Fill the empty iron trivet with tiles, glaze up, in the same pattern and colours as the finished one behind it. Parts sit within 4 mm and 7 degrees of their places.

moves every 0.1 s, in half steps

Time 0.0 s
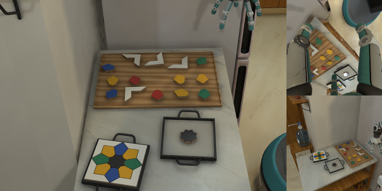C542 R581717601500600500486500401158t500410647i585472647m553573647r447573647l415472647e656587586

R502498501
B503501500
B510505499
B519511498
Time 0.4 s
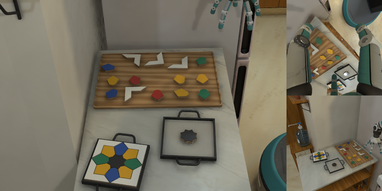C542 R579717601500600500485500401158t500410647i585472647m553573647r447573647l415472647e655587585

B529516496
B537520495
B544524495
B548526495
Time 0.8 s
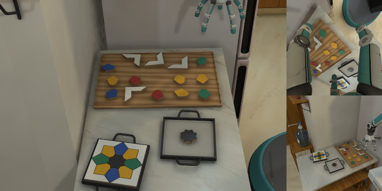C542 R561717595500600500484500401158t500410647i585472647m553573647r447573647l415472647e639587580

B550527494
B550527494
B548526494
B544524494
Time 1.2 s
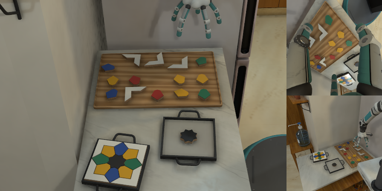C542 R539717590500600500482500402158t500410647i585472647m553573647r447573647l415472647e616587573

B539521495
B532517496
B523512498
B513507499
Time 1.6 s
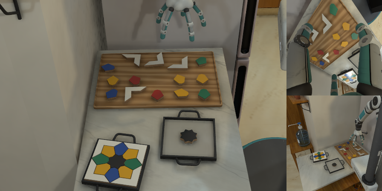C542 R526717587500600500481500402158t500410647i585472647m553573647r447573647l415472647e602587569

hold
hold
hold
hold
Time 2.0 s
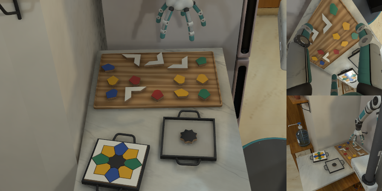C542 R526717587500600500481500402158t500410647i585472647m553573647r447573647l415472647e601587568

hold
hold
hold
hold
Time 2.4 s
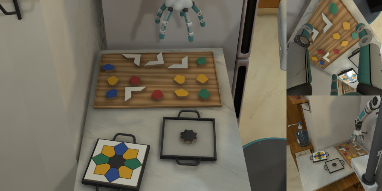C542 R526717587500600500481500402158t500410647i585472647m553573647r447573647l415472647e600587568

Ri501500500l499500500
Ri507498497l493498497
Ri514496493l486496493
Ri523493485l477493485
Ri519494487l481494487
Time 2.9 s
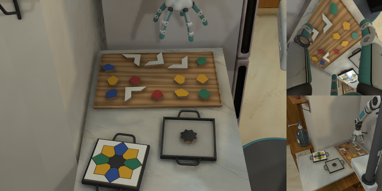C542 R526717587500600500481500402158t500410647i598468641m553573647r447573647l402468641e600587568

Ri513495490l487495490
Ri508497494l492497494
hold
hold
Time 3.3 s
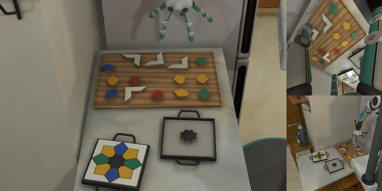C542 R526717587500600500481500402158t500410647i613463629m553573647r447573647l387463629e600587568

R497504503500504500500t500503500m498498500r502498500
R487508506500512500500t500506500m496495500r504495500
R462516513501526502500t500509500m495493500r505493500
R435524518501542502500t500510500m494492500r506492500
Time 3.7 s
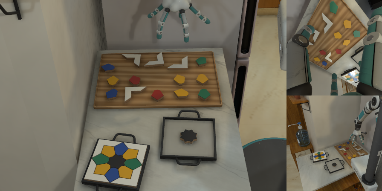C542 R522719588500600500472500404152t500416647i611464631m549568647r451568647l389464631e596589569

R406532526499556502500t500510500m494491500r506491500
R384538532499562502500t500507500m494491500r506491500
R373542536499566504500t500505500m494491500r506491500
R371544536499566504500t500505500m494491500r506491500
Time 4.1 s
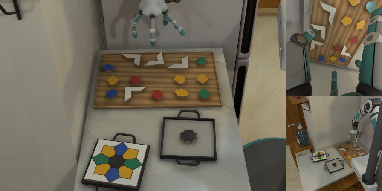C542 R498727594499600500433499425128t500426647i611464631m542557647r458557647l389464631e578603574

R375542535499564504500t500506500m494491500r506491500
R379540534499562504500t500507500m493491500r507491500
R392534530499556504500t500508500m493491500r507491500
R408528526499548504500t500508500m493491500r507491500
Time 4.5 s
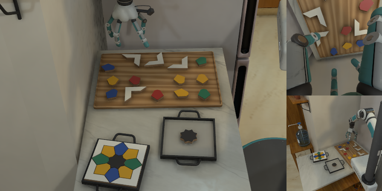C542 R472736601498600500407498462106t500434647i611464631m534547647r466547647l389464631e561626579

R417524523500544506500t500508500m493491500r507491500
R429524522499540504500t500508500m493490500r507490500
R441522519499538504500t500508500m493490500r507490500
R456520512499530502500t500509500m497495500r503495500
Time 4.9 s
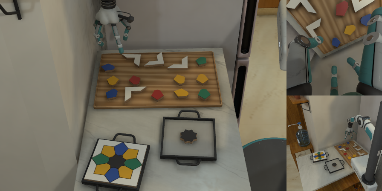C542 R456742605496600500400496492081t500444647i611464631m526536647r474536647l389464631e553648581

R475514507499518502500t500510500m497496500r503496500
R492508502499508502500t500511500
Rt500504499
Rt500507498i500500499m496494498r505494498l500500499
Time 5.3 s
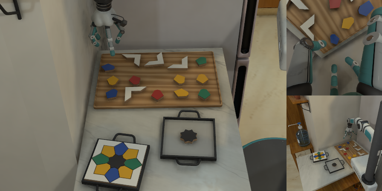C542 R453744606495600500400495501068t500456647i611464631m524533647r476533647l389464631e552657581

R502498501t500502500i502500498m500500499r500500499l498500498
Rt500501500m500500499r500500499
Rt500506499i501500499m497497499r502497499l499500499
R504500501t500512496i498500502m494492497r506492497l502500502
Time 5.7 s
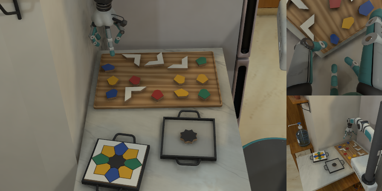C542 R452744606495600500400495501063t500458646i610465632m523531646r478531646l390465632e552657581

R504510501i495501504l505501504e500518500
R504526501t500497502i504499496m503504502r497504502l496499496e499534498
R504542501e499550498
R502550499i506498494l494498494e498558499
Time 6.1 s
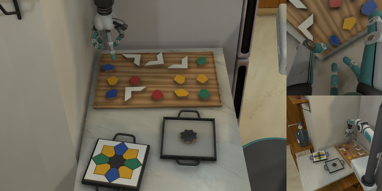C542 R453750606495600500400495501057t500463646i610465632m521529646r479529646l390465632e552662581

R502546499e498554499
R502532499m501501500r499501500e499540498
R504526501e500534500
R504530501e500540500
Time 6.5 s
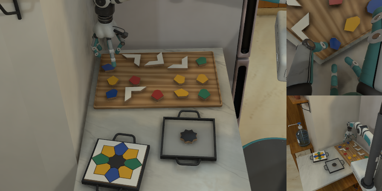C542 R453759606495600500400495501064t500460647i612463629m523532647r477532647l388464629e552670581

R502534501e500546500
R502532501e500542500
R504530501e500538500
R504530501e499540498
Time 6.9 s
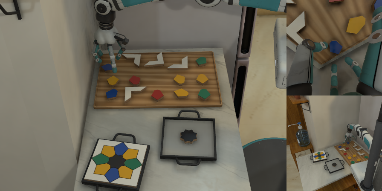C542 R453766606495600500400495501064t500460647i613463629m523532647r477532647l387463629e552678582

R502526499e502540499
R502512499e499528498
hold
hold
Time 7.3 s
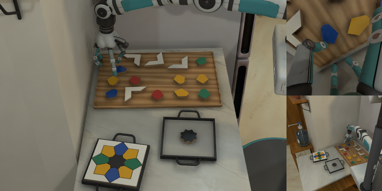C542 R452769606495600500400495501064t500460647i613463629m523532647r477532647l387463629e552682581

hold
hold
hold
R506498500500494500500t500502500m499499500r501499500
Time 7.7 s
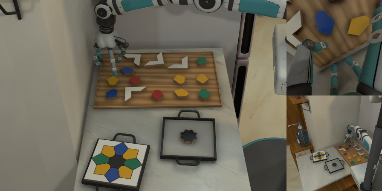C542 R452770606495600500400495501064t500460647i613463629m523532647r477532647l387463629e552683581

R508496500502484499500t500505500m497496500r503496500
R515494496502462499500t500508498i499500501m496494498r504494498l501500501
R524494491504438499500t500501500i501500500m499499500r501499500l499500500
R536494488503418497500t500503499i500500501m499498499r501498499l500500501
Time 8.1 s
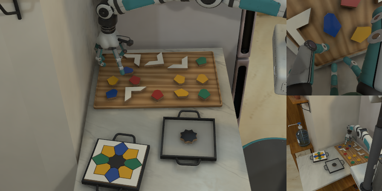C542 R455769605496600500404496474053t500466646i613463629m520528646r480528646l387463629e553676581

R541496484503406495500t500499501m500500501r500500501
R543500484503402495500i499500501l501500501
R544504486501404496500
R536508488501414496500i501500499l499500499
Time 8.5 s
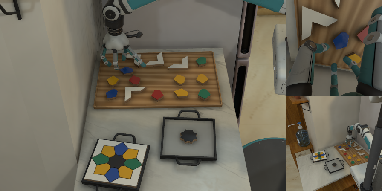C542 R464770602499600500443499418054t500465647i612463630m520528647r479528647l388463630e555665579

R527510492501430498500
R517510495500456500500
R510508499500480500500
R504504501i502499498l498499498
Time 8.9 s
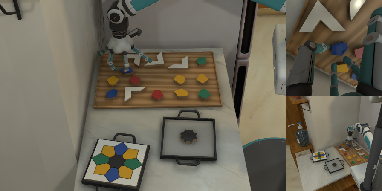C542 R468772601500600500475500403054t500465647i611464631m520528647r480528647l389464631e556662579

R502500499500498500500
hold
Ri501500499l499500499
hold
hold
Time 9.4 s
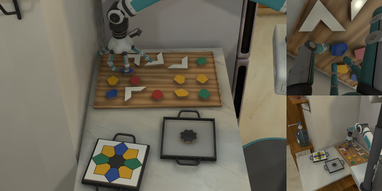C542 R468772600500600500476500403054t500465647i613464629m520528647r480528647l387464629e556663579

R502496501
R505496503
hold
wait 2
R502496499
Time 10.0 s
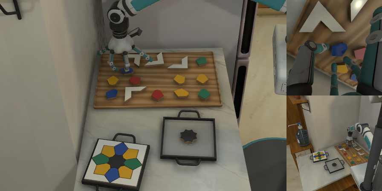C542 R468772601500600500476500403054t500465647i613464629m520528647r480528647l387464629e556662579

R504494499
R510492499
R516494498
R516496498
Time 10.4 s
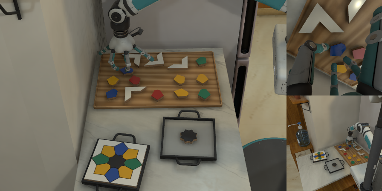C542 R469771600500600500476500403054t500465647i613464629m520528647r480528647l387464629e557660579

R513502496
R510502497
R506502498
R502500501
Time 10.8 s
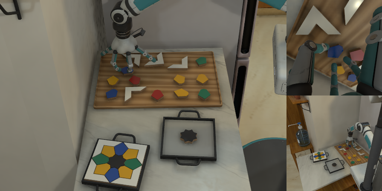C542 R471772600500600500476500403054t500465647i613464629m520528647r480528647l387464629e558658578

R502500501
hold
hold
R502504499
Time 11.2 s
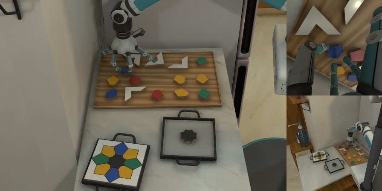C542 R471772600500600500476500403054t500465647i613464629m520528647r480528647l387464629e558658579

R502512499
R502522499
R502524499
R504518499
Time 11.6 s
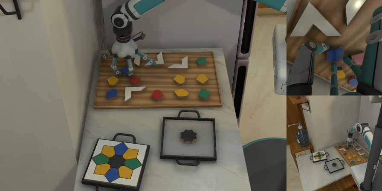C542 R471777599500600500476500403054t500465647i613464629m520528647r480528647l387464629e557661579

R502510501t500502500m499498500r501498500
R502502501t500506500m497496500r503496500
Rm497496500r503496500
Rt500506500m497496500r503496500
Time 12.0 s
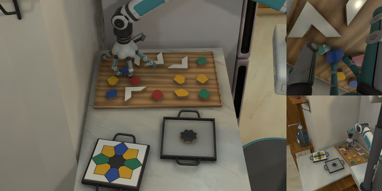C542 R471778599500600500476500403045t500470647i613464629m518525647r482525647l387464629e556662579

Rt500505500m497495500r503495500
Rt500503499i499500501m498498499r502498499l501500501
Rt500503498i496501504m498498498r502497498l503501503
R502490501i495501505l505501504
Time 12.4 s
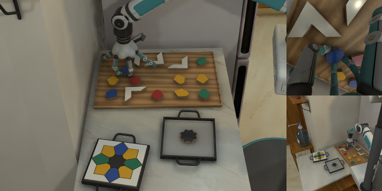C542 R471778599500600500476500403041t500472647i611464631m517523646r483523647l388464630e556662579

R502480499500502500500l505501504
R507466494500504500500i497501503l504501503
R513460486500510500500i498501502m499499500l505502504
R528456465500524500500l505502504
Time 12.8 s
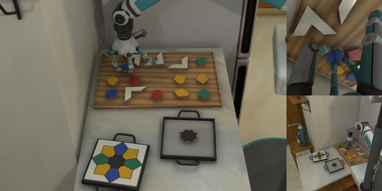C542 R473771597500600500470500404042t500472646i608465634m517523646r483523646l394466635e558657578

R546460441500536500500
R562472418500544500500
R573484405498548499500
R579494395498550499500
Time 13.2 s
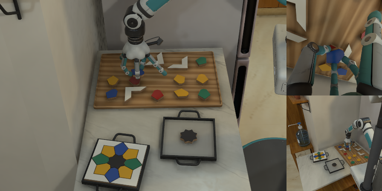C542 R486766579500600500441500419042t500472646i607465634m517523647r483523646l397467637e565642570

R580496392500552500500
R582498394500552500500
R580498394498552499500
R580498394498552499500
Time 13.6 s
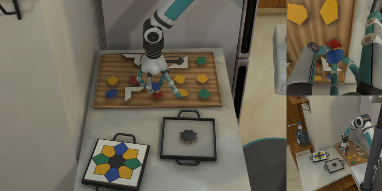C542 R503766556500600500415500447042t500472646i607465634m517523647r483523646l397467637e574631559

R580498394499552498500m498498499l501500501
R580500394499550498500
R580502394498550501500
R577506397498552501500
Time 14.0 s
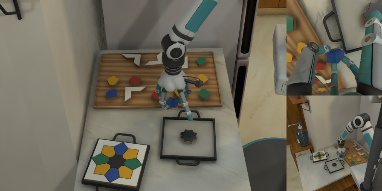C542 R520767533499600501402500482041t500472646i607465634m517523646r483523646l398467638e581625548

R573512405498550499500l499500499
R559516423498544499500
R545518444498536501500
R526514468500524500500l501500500
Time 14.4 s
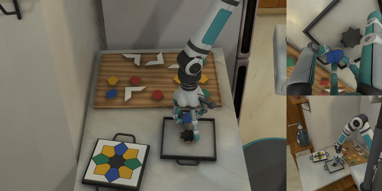C542 R531771518500600501401499512041t500472646i607465634m517523646r483523646l397467637e585624539

R513508486499512498500
R505502496
R502500501498500501500
hold
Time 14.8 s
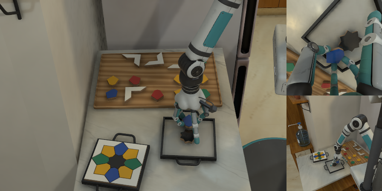C542 R532772517500600500401500515041t500472646i607465634m517523646r483523646l399467638e585624538

hold
hold
R501500504498500501500
R502504506498502501500
R503508503498502501500
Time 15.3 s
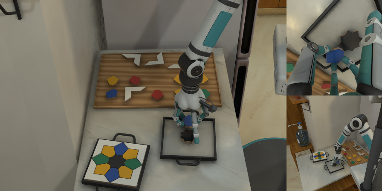C542 R532772517500600499401500516041t500472646i607465634m517523646r483523646l399467638e585625539

R502508501
R502508499
R502508499
R502508499
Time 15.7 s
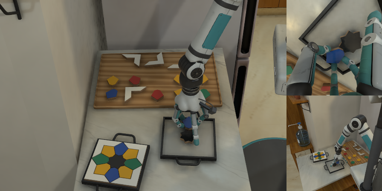C542 R532774517500600499401500516041t500472646i607465634m517523646r483523646l399467638e583626538

R502506499
R502506501
R502506501
hold
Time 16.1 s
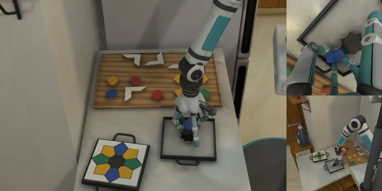C542 R532776517500600499401500516041t500472646i607465634m517523646r483523646l399467638e582627537

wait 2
Rt500501500m499499500r500499500
R501498502t500501500m500499500r500499500
Rt500499500m500501500r500501500
Rm501501500r500501500
Rt500499500r499501500
Rt500498500m501502500r499501500
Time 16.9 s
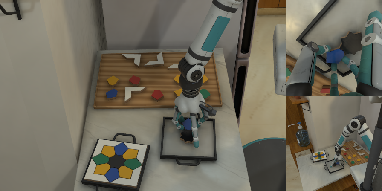C542 R532776517500600499401500516044t500471647i607465634m518524647r482524647l399467638e582627537

Rt500496500m502503500r497503500
Rt500496500i502499499m502503500r498503500l497499498
Rt500497500i504499497l493498495
Rt500498500i504498496m501502500l492498494
